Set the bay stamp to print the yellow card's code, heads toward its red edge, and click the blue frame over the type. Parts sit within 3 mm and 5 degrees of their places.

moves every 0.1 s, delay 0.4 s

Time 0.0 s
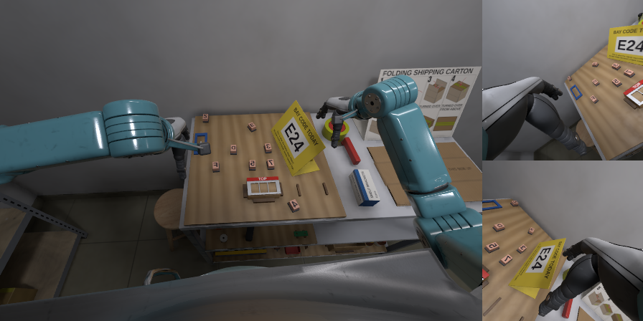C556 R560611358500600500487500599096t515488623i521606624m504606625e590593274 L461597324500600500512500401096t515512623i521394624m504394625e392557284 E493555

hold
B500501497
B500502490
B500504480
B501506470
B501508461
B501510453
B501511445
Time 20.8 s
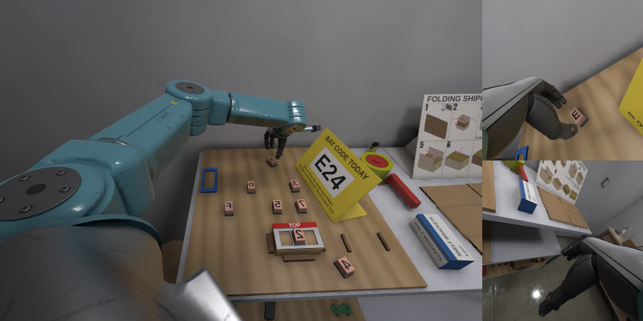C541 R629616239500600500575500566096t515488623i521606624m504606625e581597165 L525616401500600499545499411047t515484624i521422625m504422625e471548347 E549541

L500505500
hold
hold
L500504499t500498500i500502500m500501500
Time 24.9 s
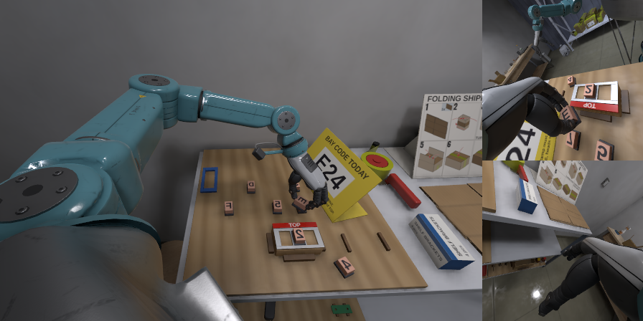C541 R629615239500600500575500566096t515488623i521606624m504606625e581597165 L537607330500600500442500582029t515476624i520433625m504432625e457545349 E549541

L502511488500516500500
L501514496
L500513500
L500509500
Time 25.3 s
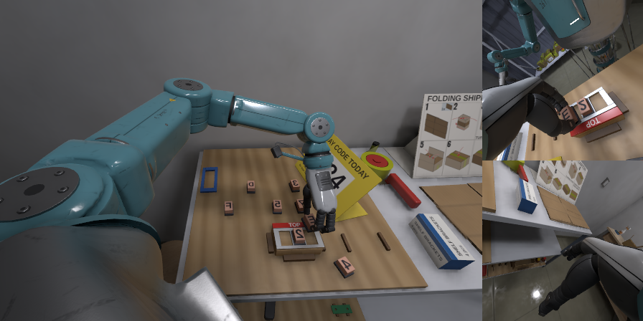C541 R629615239500600500575500566096t515488623i521606624m504606625e581597165 L539609320500600500487500599029t515476624i520433625m504432625e472547347 E549541

hold
hold
hold
L500499501
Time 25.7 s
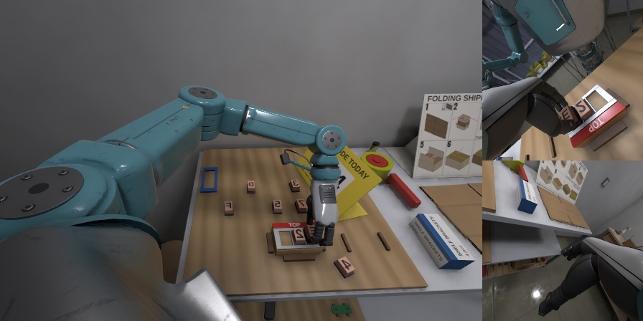C541 R629615239500600500575500566096t515488623i521606624m504606625e581597165 L540614318500600500496500600029t515476624i520433625m504432625e474550346 E549541

L500497501
L499497500500500498500
L498498499500499495500
L498500500499499494500
L499501500
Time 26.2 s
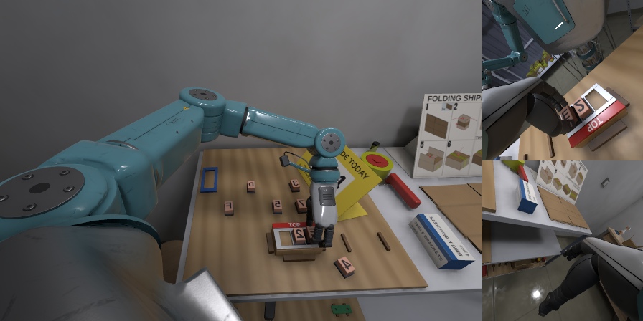C541 R629615239500600500575500566096t515488623i521606624m504606625e581597165 L540614318500600500495500600029t515476624i520433625m504432625e474550346 E549541

L500502500e499497500
L501503500
L501504500
L499505500
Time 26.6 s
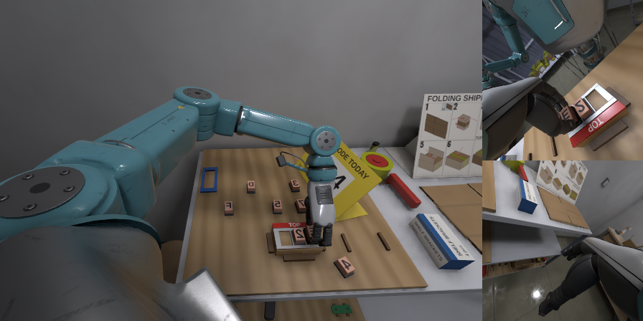C541 R629615239500600500575500566096t515488623i521606624m504606625e581597165 L539614318506600499495501600029t515476624i520433625m504432625e470550347 E549541

L500505500
L500505500
hold
hold
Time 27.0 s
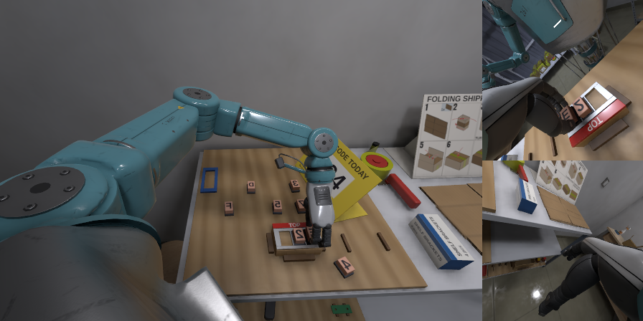C541 R629616239500600500575500566096t515488623i521606624m504606625e581597165 L539616318506600499495501600029t515476624i520433625m504432625e471550347 E549541

Lt501483496i500512497m500505499
L500500500t500494499i500504499m500502499
Lt500501500i500499500m500499500
Lt500501500i500499500
Lt500501500i500498500m500498500
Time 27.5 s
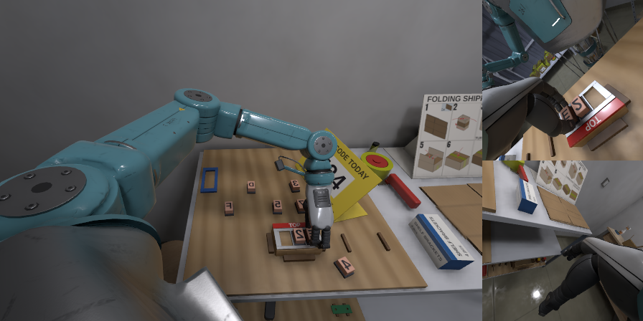C541 R629616239500600500575500566096t515488623i521606624m504606625e581597165 L539617318506600499495501600032t515478624i520431625m504431625e471551347 E549541

L500499500t500502500i500498500m500497500
L500498500t500505500i500493500m500494500
L500497500t500507500i500492500m500493500
L500492500t500504500
L502487498500499500500
L513485490500493501500
L526488479500487502500i501500500
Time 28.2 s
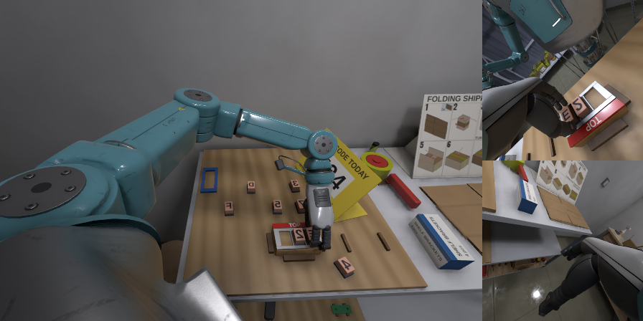C541 R629616239500600500575500566096t515488623i521606624m504606625e581597165 L539616318506600499495501600045t515484624i520424626m504424625e471550347 E549541

L537496471500483503500e528495493
L540504468500481504500
L532513475500484503500
L521520484500489501500
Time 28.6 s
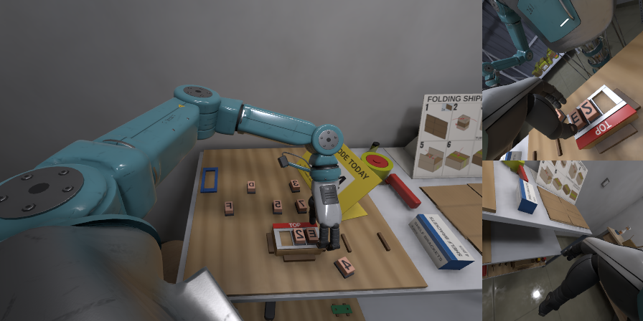C541 R630616239500600500575500566096t515488623i521606624m504606625e581597165 L545611313505600500485501599047t514484624i521422626m504422625e474549347 E549541

L509520493
L502516498500498500500
L500512500
L500508500
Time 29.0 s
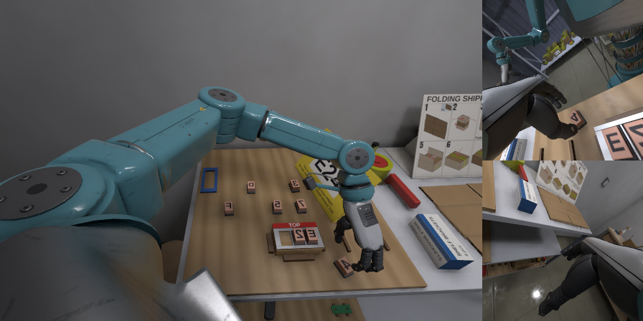C541 R629616239500600500575500566096t515488623i521606624m504606625e581597165 L558615303500600500464500593047t515484624i521422626m504422625e485550343 E549541

hold
L500501500
hold
hold
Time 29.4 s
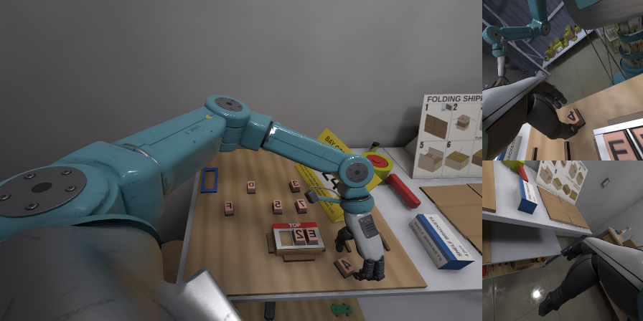C541 R629616239500600500575500566096t515488623i521606624m504606625e581597165 L559621303500600501462500593047t515484624i521422626m504422625e486553342 E549541

L500503500500501500500t501495500i500505500m500505500
L499507500
L499511500t500495500i500506500m500505500
L500513500t500496500i500506500m500505500
L500511500t500496500i500506500m500504500
L500507500t500496500i500506500m500505500e502501499
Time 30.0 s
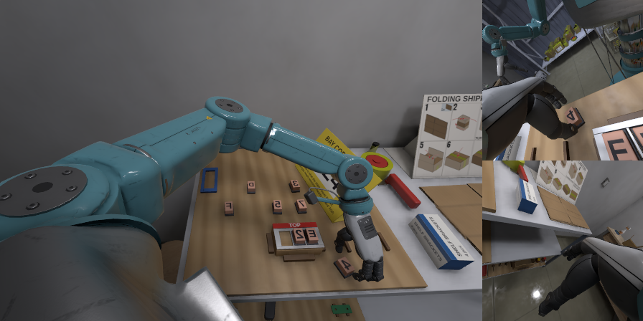C541 R630616239500600500575500566096t515488623i521606624m504606625e581597165 L559622303500600500463500593042t515482624i521425626m504425625e486554341 E549541

L500503500t500501500i500501500m500505500e502499500
Lt500496499i500504499m501500500e501499500
Lt501486497i499509498m501502499
Lt502477494i499514496m500504498
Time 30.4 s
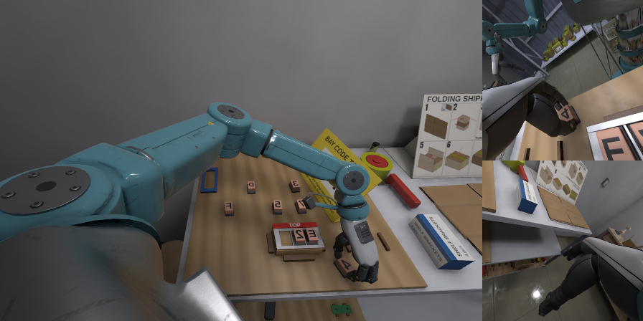C541 R629616239500600500575500566096t515488623i521606624m504606625e581597165 L558626302500600500463500593032t515478625i521431626m504430625e487556341 E549541

Lt502475493i499515495m500507497
L500499500i499516495m500508498
L499493501
L497485502499501500500t503476493m500507498
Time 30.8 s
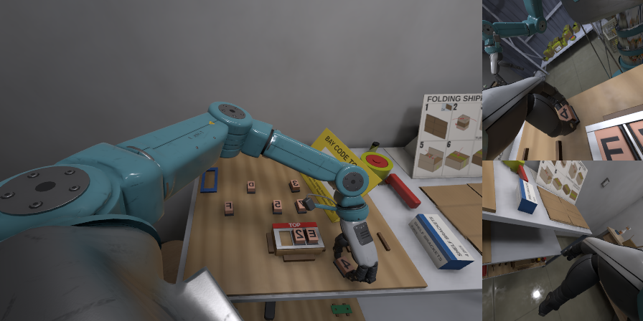C541 R630616239500600500575500566096t515488623i521606624m504606625e581597165 L559627302500600501463500593029t515476624i521433626m504432625e487556341 E549541

L489473504499503500500
L480465509500506500500
L466465515500510500500e470478514
L453472520500513501500
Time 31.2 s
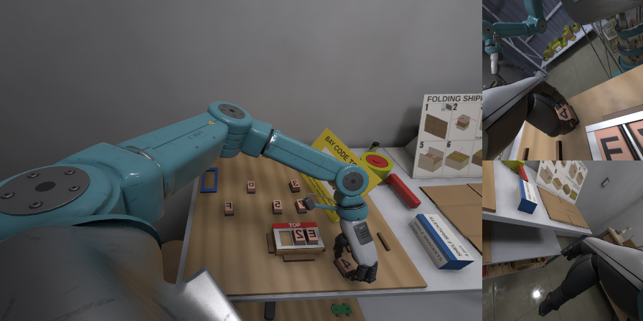C541 R629616239500600500575500566096t515488623i521606624m504606625e581597165 L558625303500600500463500593029t515476624i521433625m504432625e486554342 E549541

L446481523500515501500
L446490523500515501500
L455501519500513500500
L466510514500510501500e476500502
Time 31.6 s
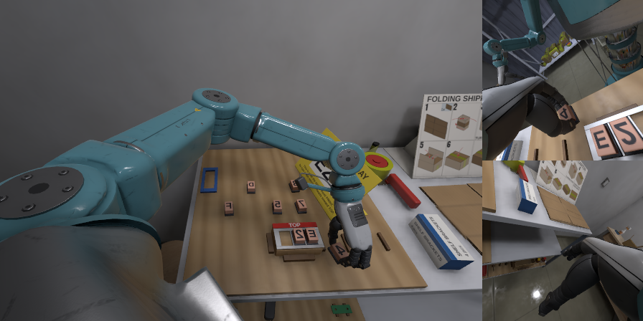C541 R629616239500600500575500566096t515488623i521606624m504606625e581597165 L547611307501600500473500596028t515476624i521433625m504432625e474547347 E549541

L481514508
L494515503500502501500
L499513500
L500509500
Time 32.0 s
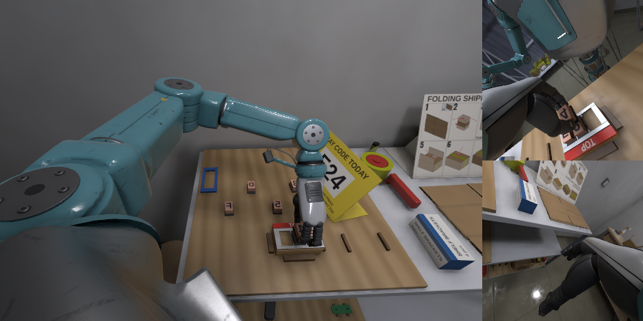C541 R629615239500600500575500566096t515488623i521606624m504606625e581597165 L525609316501600500494500600028t515476624i521433625m504432625e459546349 E549541

L500504500
hold
hold
hold
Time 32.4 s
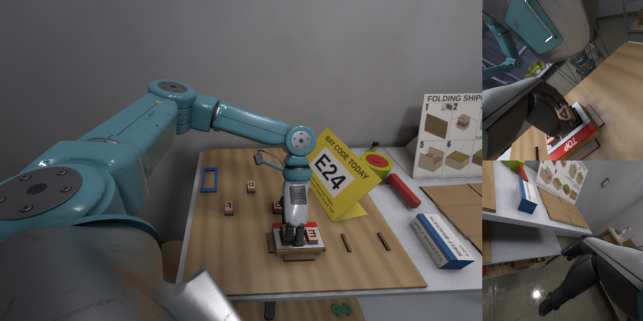C541 R629615239500600500575500566096t515488623i521606624m504606625e581597165 L523614317500600500496500600028t515476624i521433625m504432625e459548349 E549541

L500501500499499500500
L500502500
L500503500
L500505500
L500506499
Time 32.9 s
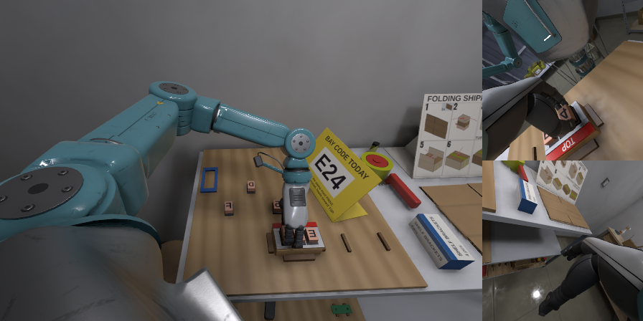C541 R629615239500600500575500566096t515488623i521606624m504606625e581597165 L524615317500600500496500600028t515476624i521433625m504432625e459548349 E549541

L500505500
L500505500500500499500
L500505500
hold
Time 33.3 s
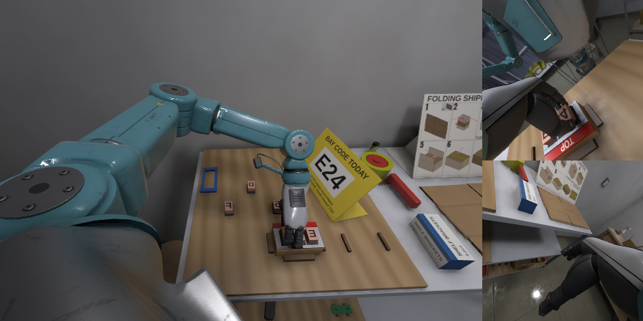C541 R629615239500600500575500566096t515488623i521606624m504606625e581597165 L524616317500600499495501600028t515476624i521433625m504432625e459549349 E549541

hold
L500501500t501488498i500508498m500504499
L500500500t499500500i500501500m500501500
Lt500501500i500499500m500499500
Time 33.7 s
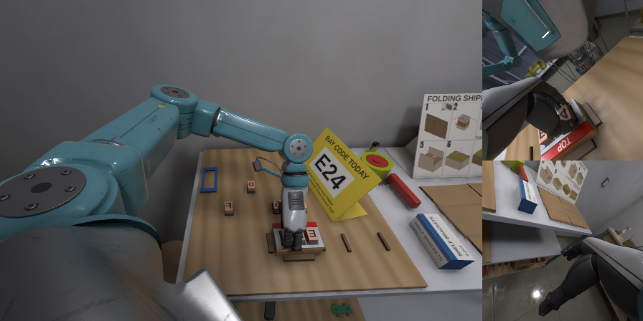C541 R629615239500600500575500566096t515488623i521606624m504606625e581597165 L524618317501600499495501600028t515476624i521433625m504432625e459550348 E549541

L500500500t500501500i500498500m500498500
Lt500501500i500498500m500497500
L500499500t500502500i500497500m500497500
L500498500t500508500i500491500m500492500
L500496500t500512500i500486500m500487500
L499491501499499500500t500511500i500487500m500487500
L497485504500497500500
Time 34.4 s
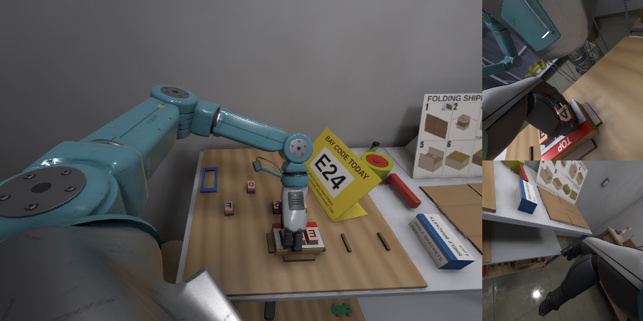C541 R629615239500600500575500566096t515488623i521606624m504606625e581597165 L524618317501600499495501600035t515479624i521430626m504429625e459550348 E549541

L486484516500488500500
L473486529500478500500e453487498
L463490539500471500500
L459494543500468500500
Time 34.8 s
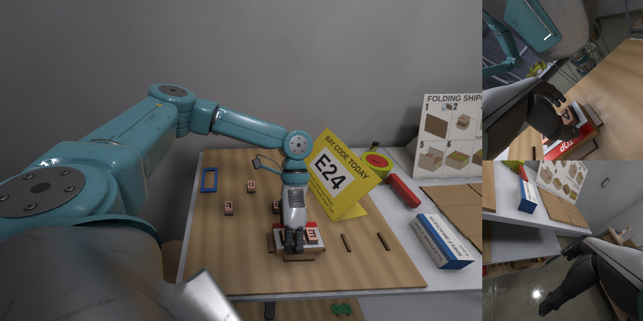C541 R629615239500600500575500566096t515488623i521606624m504606625e581597165 L523614317501600499493501600061t515491625i521415626m504415625e457548349 E549541

L457498545499467500500
L457499546499466501500
L457501546500466501500
L458502545500466501500
